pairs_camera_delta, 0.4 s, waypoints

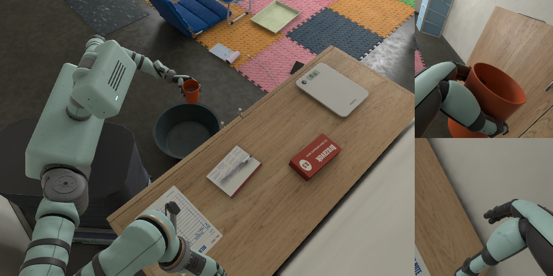R -8 290 634, 0 53 85, 91 36 -22, 81, tips 13 -10 103, 18 89 104, 3 90 105. L -75 -219 1361, 43 87 -24, -89 38 -23, 65, tips 12 0 104, 18 -78 105, 3 -78 105. Camera 1626, 0 -53 -85

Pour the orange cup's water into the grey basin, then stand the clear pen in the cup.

R: position x=+0 y=+0 z=+0 rotation rx=+0.1 ry=+0.0 rz=+0.0 | L: position x=-42 y=-23 z=+83 rotation rx=+0.7 ry=-3.3 rz=-4.3 grip=-15 thumb thumb_x=+3 thumb_y=-24 thumb_z=+0 index index_x=-1 index_y=+15 index_z=+1 middle middle_x=+0 middle_y=+8 middle_z=+0
